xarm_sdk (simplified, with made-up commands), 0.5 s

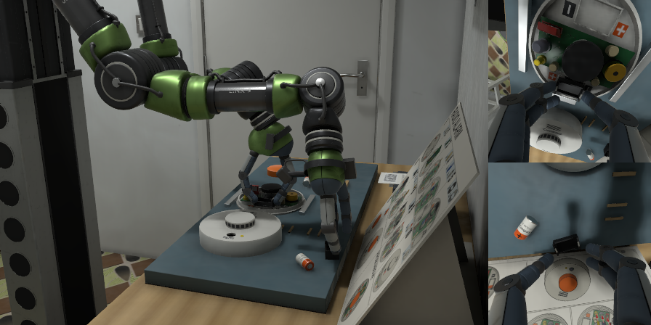R 665 -212 63, 15 10 -98, -5 99 9, 48, tips 0 -33 145, 12 32 146, -12 32 146. L 490 -56 59, -6 -17 -98, 97 22 -10, 33, tips 0 26 146, 12 -27 147, -12 -21 146. Base. Camera 798 -1022 431, -33 90 -28, 94 33 -3
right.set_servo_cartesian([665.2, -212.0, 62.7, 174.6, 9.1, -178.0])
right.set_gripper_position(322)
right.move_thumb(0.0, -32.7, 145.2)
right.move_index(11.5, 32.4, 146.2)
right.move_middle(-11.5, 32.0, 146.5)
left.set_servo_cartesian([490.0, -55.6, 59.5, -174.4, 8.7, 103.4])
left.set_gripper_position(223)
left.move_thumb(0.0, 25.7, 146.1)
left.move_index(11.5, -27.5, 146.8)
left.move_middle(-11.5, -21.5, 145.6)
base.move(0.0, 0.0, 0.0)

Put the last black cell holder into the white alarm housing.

right.set_servo_cartesian([661.6, -214.5, 47.8, 174.6, 9.0, -180.2])
right.set_gripper_position(243)
right.move_thumb(0.0, -28.7, 145.2)
right.move_index(11.5, 22.4, 146.2)
right.move_middle(-11.5, 22.0, 146.5)
left.set_servo_cartesian([488.3, -54.2, 60.4, -169.3, 16.2, 104.5])
left.set_gripper_position(120)
left.move_thumb(0.0, 19.5, 144.1)
left.move_index(11.5, -18.0, 144.8)
left.move_middle(-11.5, -21.2, 145.5)
base.move(0.2, 0.0, 0.0)
